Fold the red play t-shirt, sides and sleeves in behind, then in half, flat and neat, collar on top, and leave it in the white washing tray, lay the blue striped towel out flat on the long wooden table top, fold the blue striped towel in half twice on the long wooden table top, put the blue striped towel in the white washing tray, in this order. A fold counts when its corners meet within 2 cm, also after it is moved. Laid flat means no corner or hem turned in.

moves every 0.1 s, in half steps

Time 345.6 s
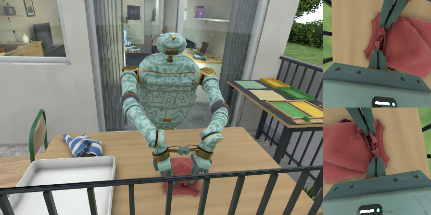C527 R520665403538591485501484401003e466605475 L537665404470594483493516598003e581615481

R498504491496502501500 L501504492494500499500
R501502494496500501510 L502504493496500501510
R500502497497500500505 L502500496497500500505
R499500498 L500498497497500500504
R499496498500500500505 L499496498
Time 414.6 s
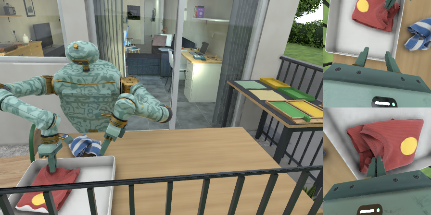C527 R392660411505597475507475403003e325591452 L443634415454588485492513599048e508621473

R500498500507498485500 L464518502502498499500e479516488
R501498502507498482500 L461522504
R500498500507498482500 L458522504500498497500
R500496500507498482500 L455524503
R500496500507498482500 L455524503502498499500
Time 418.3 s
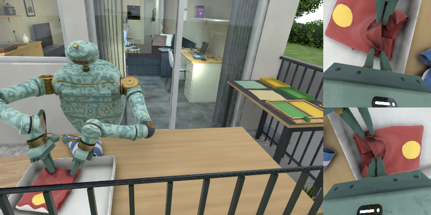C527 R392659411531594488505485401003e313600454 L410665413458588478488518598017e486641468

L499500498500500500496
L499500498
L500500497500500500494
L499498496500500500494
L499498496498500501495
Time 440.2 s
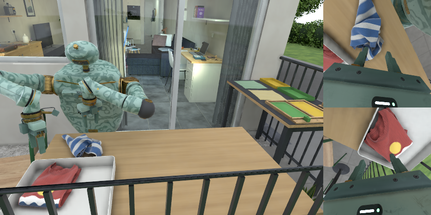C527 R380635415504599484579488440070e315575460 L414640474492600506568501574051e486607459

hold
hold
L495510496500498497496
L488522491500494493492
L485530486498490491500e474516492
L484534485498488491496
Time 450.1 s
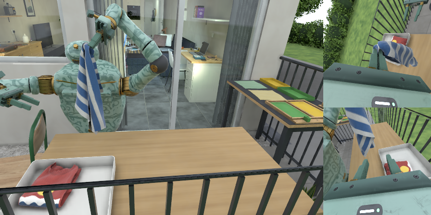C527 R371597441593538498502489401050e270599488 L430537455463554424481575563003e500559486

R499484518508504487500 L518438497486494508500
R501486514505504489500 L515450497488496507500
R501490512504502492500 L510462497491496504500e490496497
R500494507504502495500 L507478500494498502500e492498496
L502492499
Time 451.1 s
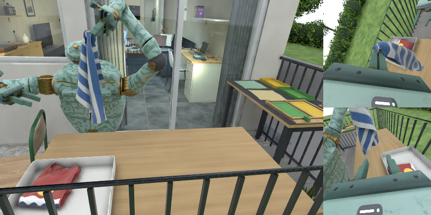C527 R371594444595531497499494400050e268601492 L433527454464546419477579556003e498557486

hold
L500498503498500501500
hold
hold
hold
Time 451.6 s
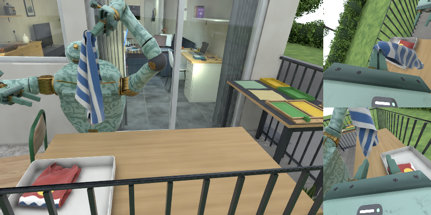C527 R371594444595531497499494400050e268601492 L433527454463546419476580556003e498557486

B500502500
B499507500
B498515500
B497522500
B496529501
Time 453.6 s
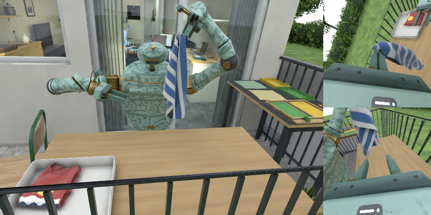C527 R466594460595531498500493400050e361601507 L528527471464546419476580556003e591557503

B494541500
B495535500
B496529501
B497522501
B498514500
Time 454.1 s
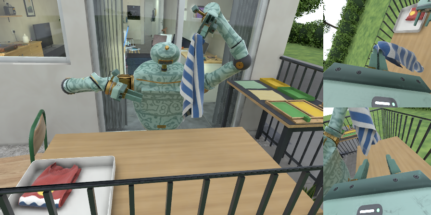C527 R483594463595531498500494400050e378601510 L545527474464546419476579556003e608557507

B499507500
hold
hold
hold
hold
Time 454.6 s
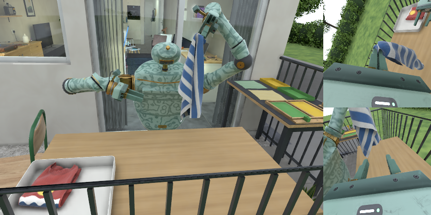C527 R483594463595531498500494400050e380601510 L545527474464546419476580556003e610557507

hold
hold
hold
hold
hold
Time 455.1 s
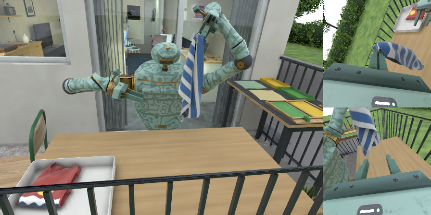C527 R483594463595531498500494400050e380601510 L545527474464546419476580556003e610557507

hold
hold
hold
hold
hold
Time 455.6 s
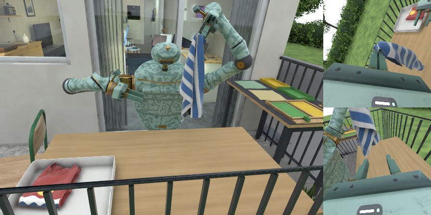C527 R483594463595531498500494400050e380601510 L545527474464546419476580556003e610557507

hold
hold
hold
hold
hold
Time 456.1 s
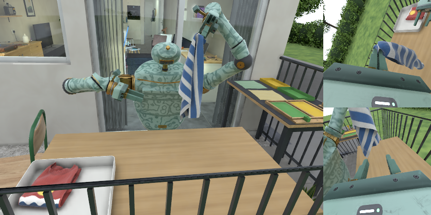C527 R483594463595531498500494400050e380601510 L545527474464546419476580556003e610557507

hold
hold
hold
hold
hold
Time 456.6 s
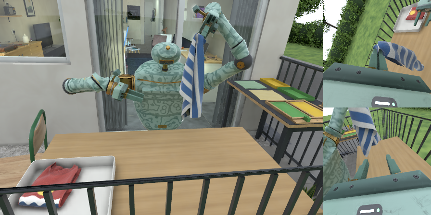C527 R483594463595531498500494400050e380601510 L545527474464546419476580556003e610557507

hold
hold
hold
hold
hold
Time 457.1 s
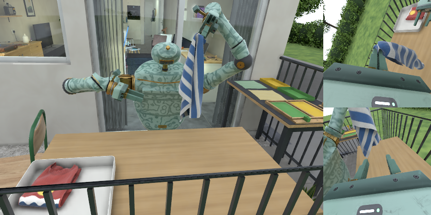C527 R483594463595531498500494400050e380601510 L545527474464546419476580556003e610557507

hold
hold
hold
hold
hold
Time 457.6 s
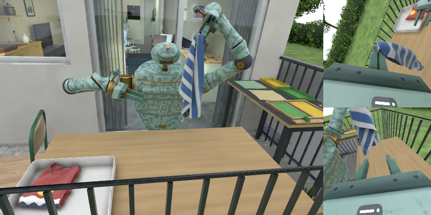C527 R483594463595531498500494400050e380601510 L545527474464546419476580556003e610557507

hold
hold
hold
hold
hold
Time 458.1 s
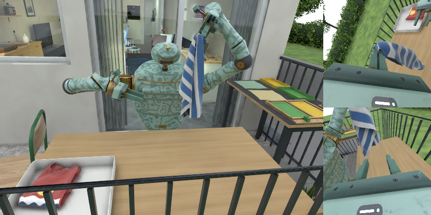C527 R483594463595531498500494400050e380601510 L545527474464546419476580556003e610557507

hold
hold
hold
R503498500500502500500 L501500494500494500500
R506498498 L503502488500488500500
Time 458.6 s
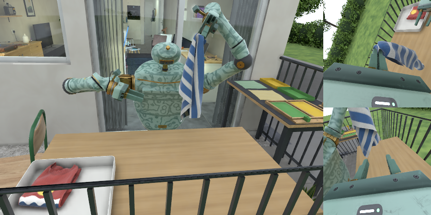C527 R484594463595531497499494400050e380601510 L545527473467546418474579555003e610557507

R509498496500504500500 L506504481500484500500
R511498495500506500500 L508506477500482500500
R512500496500506497500 L508508474498480501500
R514500495500506497500 L508508474498478501500
R512498493502508499500 L510506473500476500500
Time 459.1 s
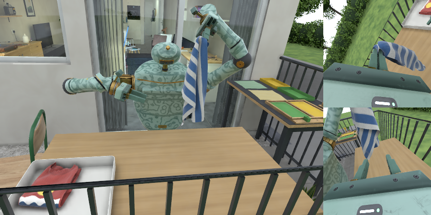C527 R487594461595529493494494400050e381600509 L547529466482546413464579549003e609555508

R514496492500508500500 L509506471500474500500
R517498493499508498500 L509508468500472500500
R517498493500508497500 L511510467499472498500
R517498493502508499500 L512510469497472500500
R517498493500510500500 L510508470498472501500
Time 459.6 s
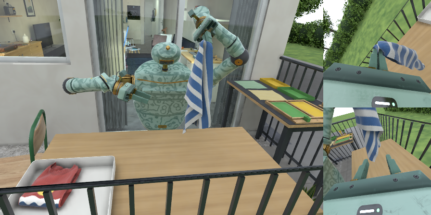C527 R491594459595529486487495401050e382599507 L550531458503546411455580540003e605552509

R518498491500510500500 L511506472500472500500
R517498490502510499500 L510508473500474500500
R519498489502510499500 L508508474498476501500
R520498490500510497500 L508508477500476500500e475492493
R521498492500510497500 L509508478500478500500e475492493
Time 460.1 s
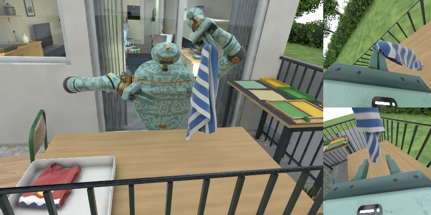C527 R496594456593527477477496403050e384596504 L553534450526546415445579527003e599548509

R518498491499510498500 L506508478500478500500
R520498490500510500500 L509508478498478501500
R520498490502510499500 L507508480497478500500
R518496491500510497500 L507508480499478498500
R518496491499510498500 L507508480500478500500
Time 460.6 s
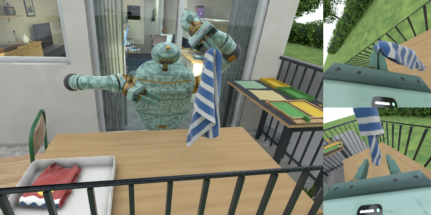C527 R501593453592526470469497405050e387592501 L554536444541546421442580516003e592546508

R517498490500510500500e512466493 L509508481500478500500
R517498490502510499500 L510508480500478500500
R518496491500510497500 L509508481500476500500
R517498493500510497500 L506510481498478501500
R514498492502510499500 L506508481498480501500
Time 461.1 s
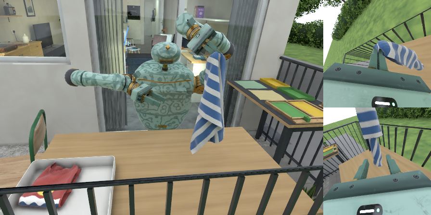C527 R506593450589525461460498408050e391584500 L557539437558546432439579502003e584544507

R515498494502508499500e514482492 L507508482500480500500
R515498494500508500500 L508508484500480500500
R512498493500508500500 L507508485499482498500
R514498495502506499500 L505506486499484498500
R512498496500506497500 L503506488500484500500
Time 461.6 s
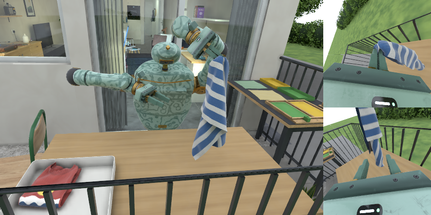C527 R510593448586525455454500411050e394582496 L559542433569546444440580492003e575544505

R509498496499506498500 L505504489500486500500
R509498496500506500500 L504504492500488500500
R508498497 L502502493497490500500
R506498498502502499500 L502502496497492500500
L500500497
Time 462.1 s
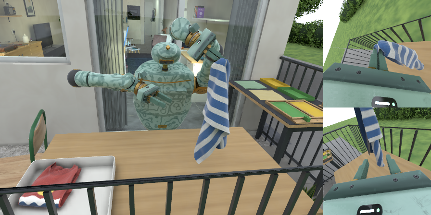C527 R512593447584525452451500413050e396584494 L559543431574546450441580486003e569546503

L500500500500498500500
hold
hold
L501498502
L501498502
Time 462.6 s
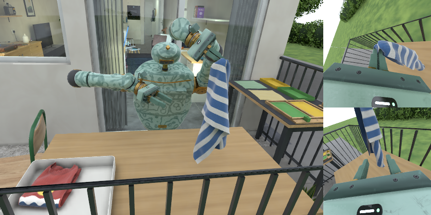C527 R512593447584524452451500413050e396584493 L559543430574546451441580486003e568546503

hold
hold
hold
hold
hold
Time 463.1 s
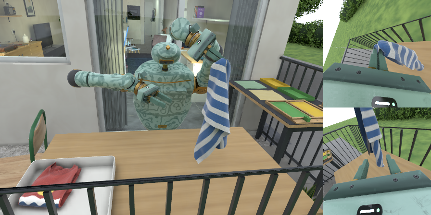C527 R512593447584524452451500413050e396584494 L559543430574546451441580486003e568546503

hold
hold
hold
hold
hold
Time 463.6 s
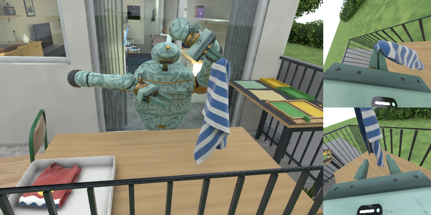C527 R512593447584524452451500413050e396584494 L559543430574546451441580486003e568546503

hold
hold
hold
hold
hold
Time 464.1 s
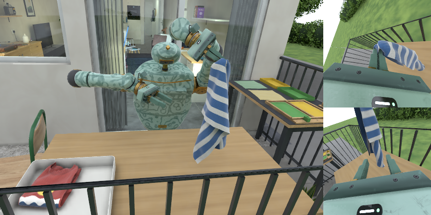C527 R512593447584524452451500413050e396584494 L559543430574546451441580486003e568546503

R508498501498504501500
R516496501498508501500
R520494500501510502500
R524492499501510502500e527484483
R529490499500512500500
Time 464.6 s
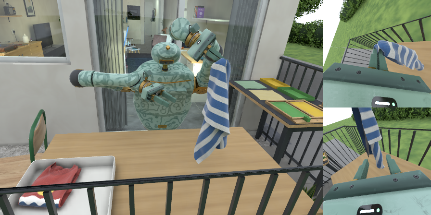C527 R517592447580526446444500417050e401582490 L559543430574546451441580486003e568546503

R532488499500514500497
R532488499501514502500
R532488499501516502500
R534490500501516502500
R534490500501516502500e552466487
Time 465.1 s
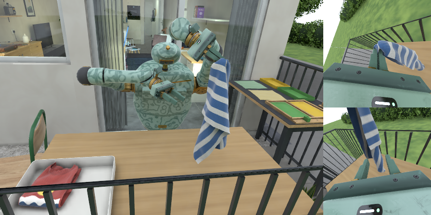C527 R526589446572527436433500425047e413577484 L559543430574546451441580486003e568546503

R532490499501514502500
R530490500501514502500
R527490500501512502500
R524492502501510502500
R518494501500508500500
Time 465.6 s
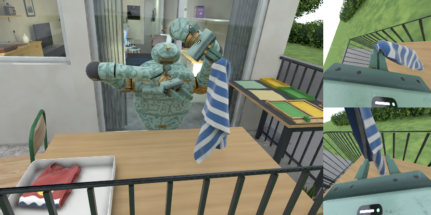C527 R533587446564529429425500433047e425570482 L559543430574546451441580486003e568546503

R514496499500508500500
R507496500
hold
R500498503
hold
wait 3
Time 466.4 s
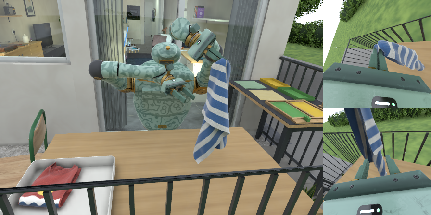C527 R534587445562529427424500435047e428568482 L559543430574546451441580486003e568546503

R511502495500502500497
R522506486500506500500
R530510480500510500500
R533510478500510500500
R533508478500508500500
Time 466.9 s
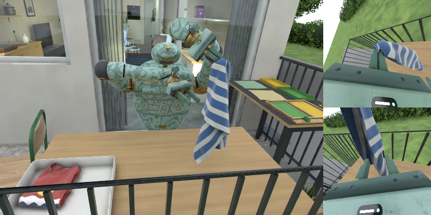C527 R540589441558529424420500440044e437568480 L560543430574546451441580486003e568546503

R528508477500506500496e538500494
R522508476e526502495
R515506477498500501497
R512506476
R511504477500500500497
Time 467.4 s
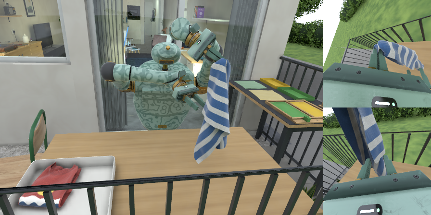C527 R546591434555530422419500442037e444569478 L559543430574546451441580486003e568546503

R509502481
R506502488
R502500496
hold
R498498501499500498488
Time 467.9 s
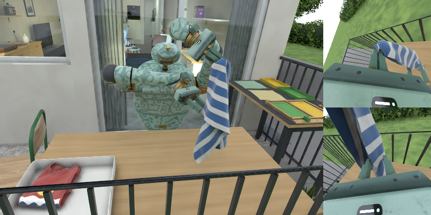C527 R547591431555530422419500442034e445571477 L559543430574546451441580486003e568546503

hold
hold
R501498502
R501498502500500500489
hold
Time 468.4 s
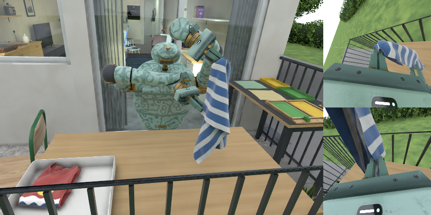C527 R548591431556529422419500442011e445571477 L559543430574546451441580486003e568546503

hold
hold
R500500503498500501489
hold
hold
hold
